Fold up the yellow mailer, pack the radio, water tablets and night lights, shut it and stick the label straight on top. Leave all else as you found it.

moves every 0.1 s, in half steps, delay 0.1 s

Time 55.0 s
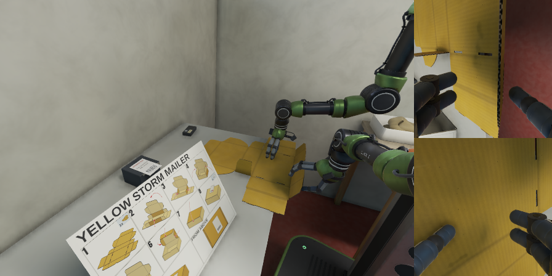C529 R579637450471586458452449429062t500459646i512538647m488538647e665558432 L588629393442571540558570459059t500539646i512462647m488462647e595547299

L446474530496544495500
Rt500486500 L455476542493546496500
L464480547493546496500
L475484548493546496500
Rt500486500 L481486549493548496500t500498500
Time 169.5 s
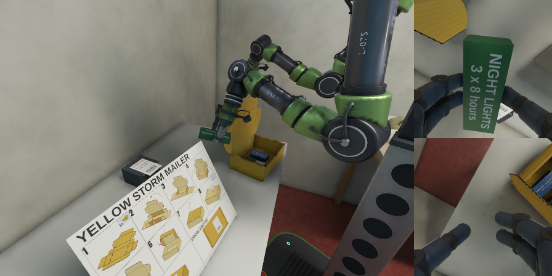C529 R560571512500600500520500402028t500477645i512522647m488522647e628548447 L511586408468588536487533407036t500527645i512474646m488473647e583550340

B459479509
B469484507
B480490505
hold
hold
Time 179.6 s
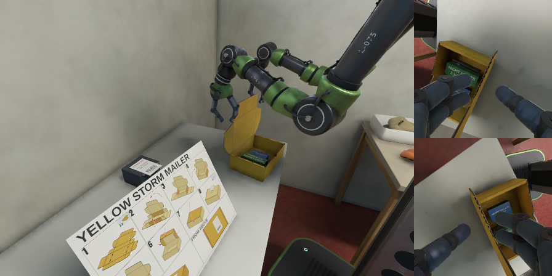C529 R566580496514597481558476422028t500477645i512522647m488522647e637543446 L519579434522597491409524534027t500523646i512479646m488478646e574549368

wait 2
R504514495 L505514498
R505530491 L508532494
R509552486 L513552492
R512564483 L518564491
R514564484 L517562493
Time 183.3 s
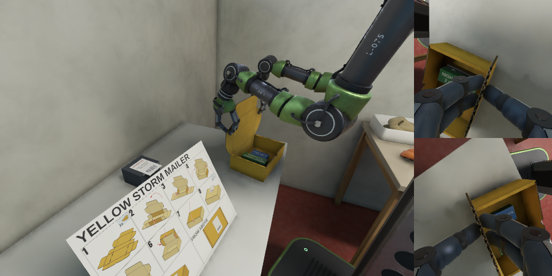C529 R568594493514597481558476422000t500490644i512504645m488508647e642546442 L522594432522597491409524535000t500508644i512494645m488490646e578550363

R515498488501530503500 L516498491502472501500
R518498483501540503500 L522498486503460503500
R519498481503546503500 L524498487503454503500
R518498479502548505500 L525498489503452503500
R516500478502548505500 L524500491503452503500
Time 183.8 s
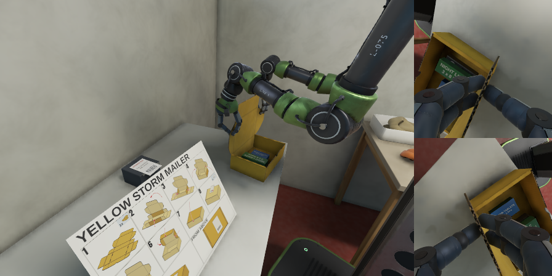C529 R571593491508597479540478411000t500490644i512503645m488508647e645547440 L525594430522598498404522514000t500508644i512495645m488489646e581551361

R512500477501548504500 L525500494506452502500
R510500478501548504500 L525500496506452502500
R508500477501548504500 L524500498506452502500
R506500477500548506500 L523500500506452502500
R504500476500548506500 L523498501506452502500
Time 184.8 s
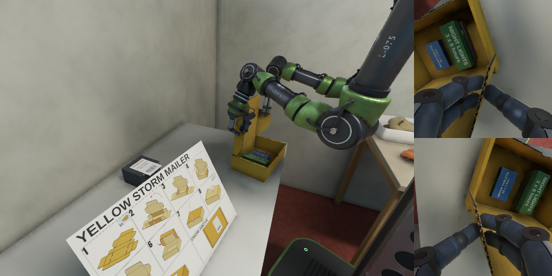C529 R573594483487597482477480405000t500489644i512504645m488506646e651550434 L533594430513598518415520452000t500508645i512494645m488491646e586552356

R501504473500546513500 L525502507511454504500m500506497
R501504473502546513500 L527504507513456506500
R502506471503544516500 L528506505516456508500
R507508468506542521500i500493496m500495497 L530508504520458511500
R519516464512532527500 L538516494525468519500
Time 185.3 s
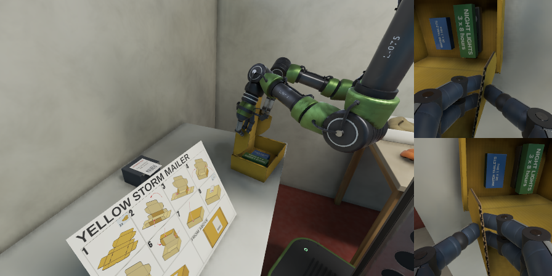C529 R573594479473596491450478416000t500489644i512505645m488504646e655551431 L538595431502596529433522429000t500508645i512493645m488492645e588553353

R533524460518520534500 L546524482529480527500
R540532459524510540500 L550530473531490532500
R541536461528504541500 L548536470534494537500
R540540465528502541500 L543538473533498539500i500511495m500504498
R536542468530500542500 L541540474533500539500
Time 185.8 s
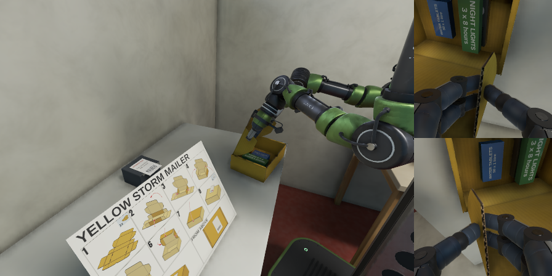C529 R580599472450586509445476420000t500490644i512506645m488505645e674553421 L546599427478586545438524425000t500508644i512493646m488492645e595552336

R534546469530500542500 L536544476533502539500
R531550472530498542500 L535548478533502541500
R530554474530498542500 L533552478533504541500
R529556476530498542500 L531554479533504541500
R527558477533496541500i500491496m500495498 L527558482533504541500
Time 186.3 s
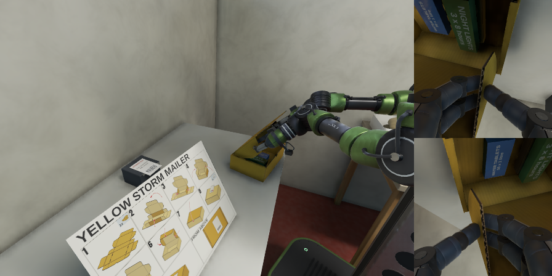C529 R586608468429566525451479416000t500490644i512505645m488505646e696549415 L552608422456565562432521430000t500508644i512493645m488492645e594548318

R522560478533496541500 L524558485531502540500
R519564481533496541500 L520560486530504542500
R517560482529496538500 L517558489529504539500
R511544487523494527500 L513542494521504531500
hold
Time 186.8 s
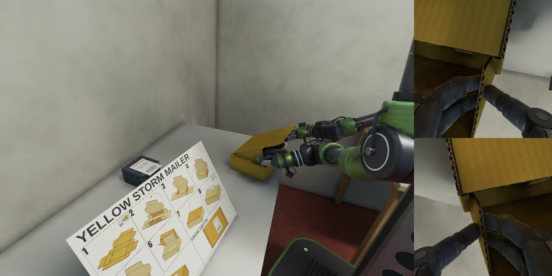C529 R590619465414537536456486411000t500490644i512505645m488505646e701548417 L556619419442537573426514434000t500508644i512493645m488492645e586549319

R503510492
R502504494501498503500
hold
hold
Lm500504499
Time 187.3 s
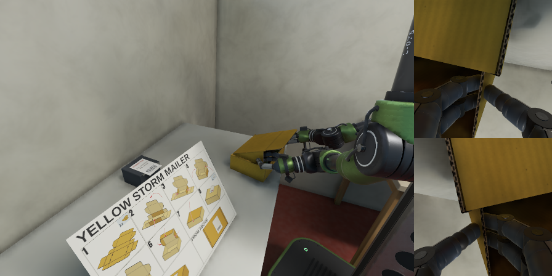C529 R590620465412531536458487410000t500490644i512505645m488505646e700548418 L556621419441531574425513435000t500508644i512493645m488492645e585549322

Rt500505498i500495498m500498499 Lt500494498i500506498m500502500
Rt500499500i500499500m500499500 Lt500500501i500501500m500500499
Rt500498500i500502500m500502500 Lt500501500i500499500m500498500
Rt500498500i500503500m500503500 Lt500502500i500497500m500497500
R499502497t500497500i500505500m500505500 Lt500503499i500496500m500496500
Rt500493500i500510500m500512500 Lt500508499i500491500m500492500
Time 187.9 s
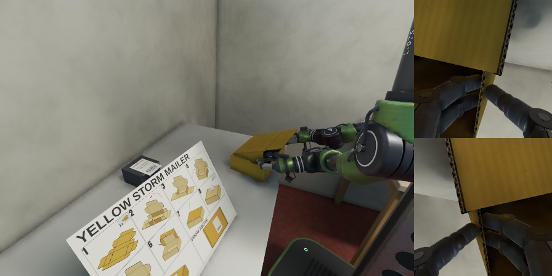C529 R591621464412532536459487410004t500486645i512507645m488507646e700548418 L556621419441531575425513435003t500511645i512491646m488490645e585549322

Rt500484500i500517501m500518500 Lt500510500m500493501
Rt500483500 Lt500509500i500493500m500494501
Rt500490500i500510501 Lt500504501i500496501
Rt500500501i500505501m500504501 L501500498t500500501
Rm500502501
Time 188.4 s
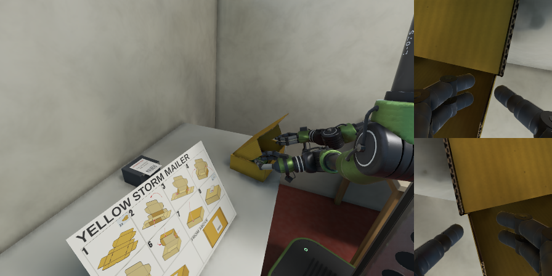C529 R590621464412532536459487410039t500469645i512524646m488525646e700549418 L556621419441531575425513435022t500522645i512482646m488482646e585549322

Lt500499500
R510496497 L508496490
R527490490 L517490476
R551476480499504504500 L514482454495504496500
R578456470495510509500 L497470429485510488500
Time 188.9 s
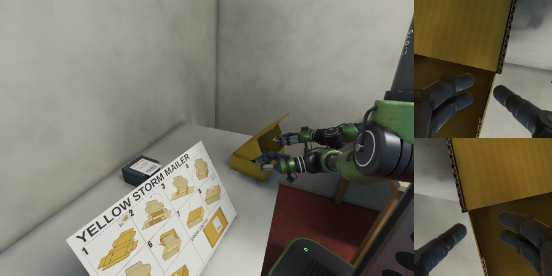C529 R593620463412532536459487410036t500472646i512525647m488526647e701548418 L558620417441532575425513435022t500520646i512481647m488482646e584549321

R582444465488514515500 L475468426479516480500
R567442464483516519500 L459472441477516475500
R545448467478516520500 L452478462477516473500
R527454469476516521500 L450484481480514472500
R515458474474516521500 L446486492482514473500
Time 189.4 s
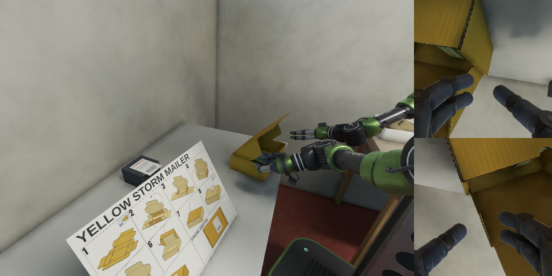C529 R606609457413526541452473416036t500473646i512525647m488526647e716542426 L552616405455551573421516441022t500520646i512481647m488482646e589542302

R509460474471516522500 L443488500482514473500
R504456470469518523500 L435490505479514469500
R503454465466518526500 L428490513478516467500
R502452463463520528500 L421492526477518462500
R502450463461520527500 L422496537475518462500
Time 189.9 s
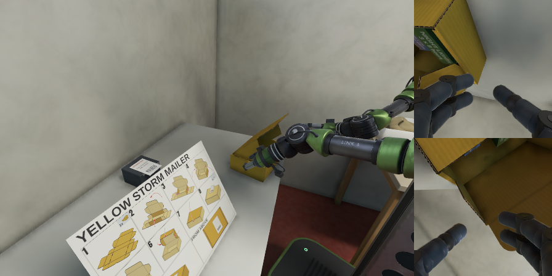C529 R608600451414522547449448431036t500473646i512525647m488526647e718539439 L540615406475569568420525445022t500520646i512481647m488482646e616542310

R498450463461520527500 L424500548474518459500
R495450465461520527500 L430504556474518459500
R488452466461518527500 L431504561474518457500
R483452469461518527500 L432506563474518457500
R474454472461518527500 L431506565474518457500
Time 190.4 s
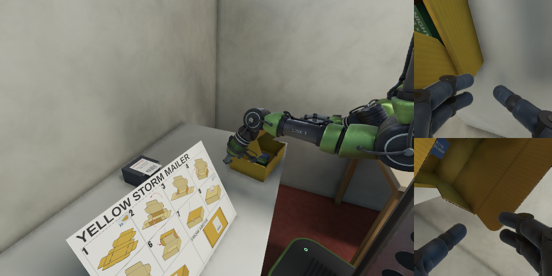C529 R607590444418520553453423456036t500473646i512525647m488526647e715538447 L526616416504583556423539449022t500520646i512481647m488482646e604551335

R466454476461516529500 L436506569472518459500
R457456479461516529500 L447506581472518459500
R451456481461514529500 L465508596473516461500
R446458484461514529500 L495510613476516466500
R444458485461514529500 L523512624480514472500
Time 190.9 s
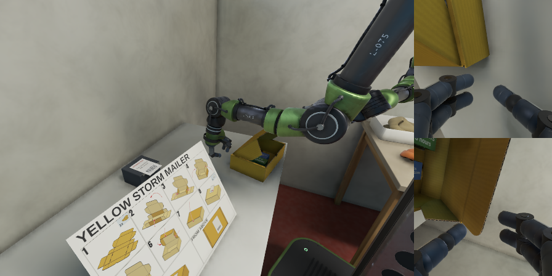C529 R599582440420520557466407485036t500473646i512525647m488526647e714540444 L515618432535586538430551450022t500520646i512481647m488482646e575550361

R444458485461514529500 L547514628482510479500
R448460486464512526500 L563516625486508485500
R465472490475508519500 L576520619
R481484494 L580522606496502494500
R495494496494500504500 L560516571
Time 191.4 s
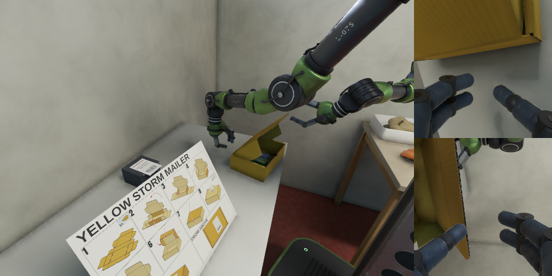C529 R589574437422521559482402511036t500473646i512525647m488526647e710543437 L526622458549583526434555449022t500520646i512481647m488482646e560539385

hold
L513502511502500501500
hold
hold
hold
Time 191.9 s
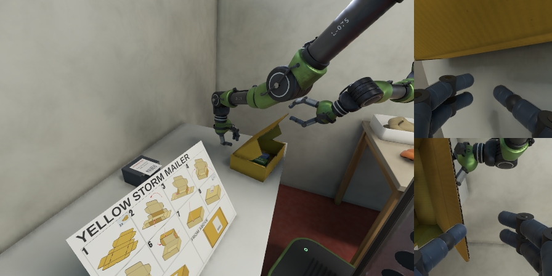C529 R589574437422521559484402512036t500473646i512525647m488526647e710543437 L532624465549583526434555449022t500520646i512481647m488482646e560534393

hold
R491518508t500501500i500499500m500499500 L509516492t500495500i500505500m500504501
R482536515t500505499i500496499m500496499 L520534486
R471550522t500503500i500498500m500497500 L526546479t500495500i500505500m500504500
R468552525t500505498i500496499m500496499 L527544477t500497499i500502499
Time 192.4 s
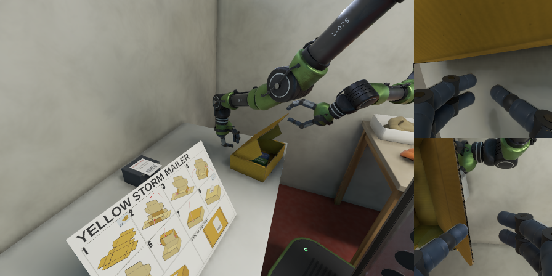C529 R587577439422521559484402512032t500475645i512524646m488524646e710544435 L533627464549583526434555449014t500516646i512485647m488485647e561535393

R469546523t500501500i500501500m500501500 L524530481t500494497i500505498m500505498
R475536517i500500501m500500501 L518514485t500498499i500502499m500502499
R486522510t500499501i500501501m500500501 L511504491t500496499i500503499m500503499
Lt500495499i500504499m500504499
Lt500494498i500505499m500505499
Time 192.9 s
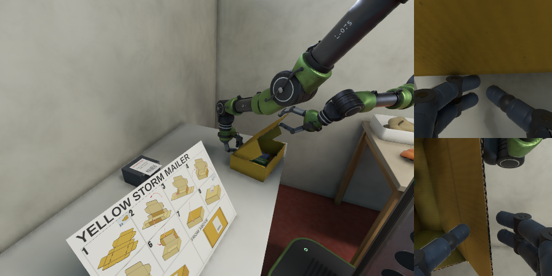C529 R581585443422520559484402512030t500476645i512523647m488523647e706546429 L537632461549583526434555449005t500511644i512489645m488488645e563537390

Lt500504502i500497501m500498501
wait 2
Li500498501
hold
R501500496
hold
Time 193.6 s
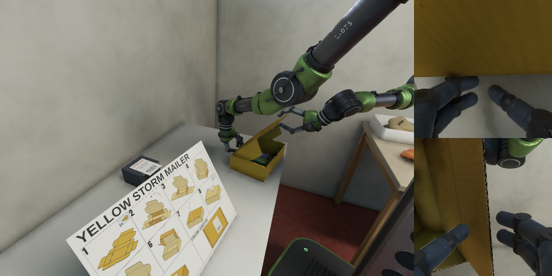C529 R581586443422521559484402512030t500476646i512523647m488523647e706546429 L537632461549583526434555449010t500514646i512487647m488487646e563537390

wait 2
Rt500505500i500494500m500494500
hold
Rt500505500i500494500m500494500
R501498498t500505500i500494500m500494500
Rt500505500i500494500m500494500
Rt500505500i500494500m500494500
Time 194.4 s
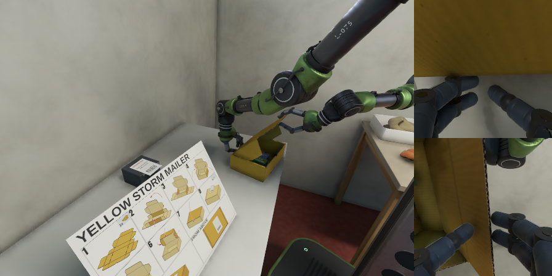C529 R581586443422521559484402512018t500482646i512517647m488516647e706546429 L537632461549583526434555449010t500514646i512487647m488487646e563537390

Rt500505500i500494500m500493500
Rt500505500i500494499m500494499
Rt500505500i500494499m500493499
Rt500501499i500498499m500498499
Rt500509496i500493497m500492497
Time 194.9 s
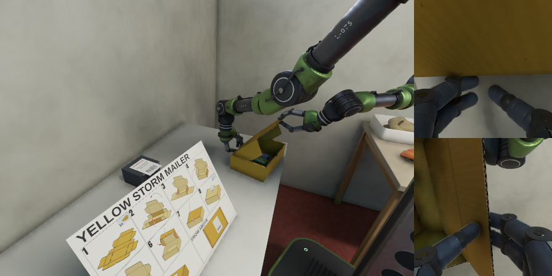C529 R581586443422521559484402512004t500488646i512509647m488509647e706546429 L537632461549583526434555449010t500514646i512487647m488487646e563537390

Rt500518491i500486494m500485493
Rt500523487i500482491m500481490
hold
Ri500482491m500481490
hold
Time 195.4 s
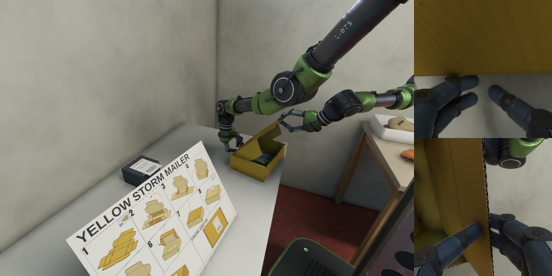C529 R581586443422521559483402513000t500491644i512507646m488507646e706546429 L537632461549583526434555449010t500514646i512487647m488487646e563537390

hold
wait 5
R503502497504500506500
R504506495512500515500
R506510494518500523500
R509512492521500526500
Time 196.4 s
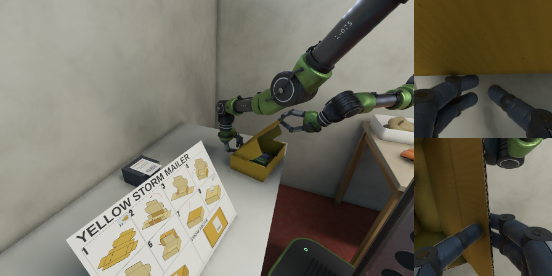C529 R581586443421518559486402511000t500491644i512507646m488507646e706546430 L537632461549583526434555449010t500514646i512487647m488487646e563537390

R509514492522500529500
R506518494522500529500
R506520494522498529500
R506520494522498529500
R504526495523498531500t500519490i500481490m500480489
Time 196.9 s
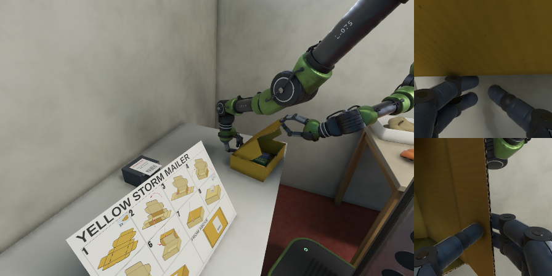C529 R583589442421494560505400496000t500492644i512508647m488507647e705546433 L537632461549583526434555449010t500514646i512487647m488487646e563537390

R501536496526500534500
R498544499526500534500
R490552503525500532500
R483556507521498526500t500516492i500479489m500477488
R476560513516498520500 Li500496501
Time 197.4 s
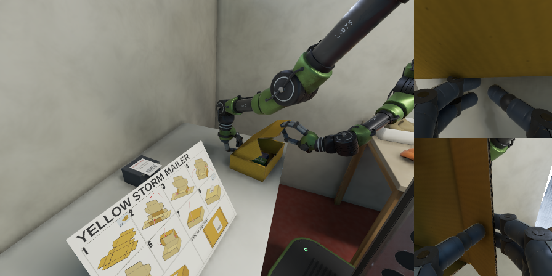C529 R583595442425466557527406480000t500495642i512509647m488509647e697549432 L537632461549583527434555449008t500514646i512490646m488487646e563537390

R468558519512500515500t500513494i500478488
R462554525507500511500 Li500494502
R464542524
R475526517t500517491i500480490 Li500494502
Li500494502
